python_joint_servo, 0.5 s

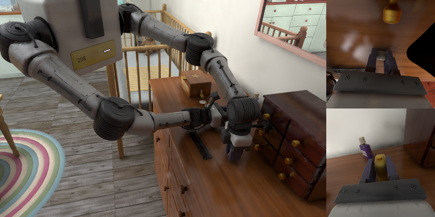R joints 63 -4 -101 66 127 34 126, 586 237 59, 68 74 0, 74 -68 0, 28. L joints 80 6 -100 47 90 -75 83, 664 58 22, 0 0 -100, 66 -75 0, 21. Torso joints 374. Base. Camera 804 -528 557, -50 68 -54, 80 59 0
right.servo_j([1.091, -0.066, -1.768, 1.145, 2.215, 0.588, 2.193])
right.gripper.move(0.028)
left.servo_j([1.391, 0.107, -1.742, 0.821, 1.565, -1.313, 1.446])
left.gripper.move(0.021)
torso.move(0.374)
base.move(0.000, 0.000, 0.000)

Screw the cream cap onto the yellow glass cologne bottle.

right.servo_j([1.091, -0.066, -1.768, 1.145, 2.215, 0.587, 2.194])
right.gripper.move(0.022)
left.servo_j([1.388, 0.106, -1.743, 0.817, 1.565, -1.311, 1.445])
left.gripper.move(0.046)
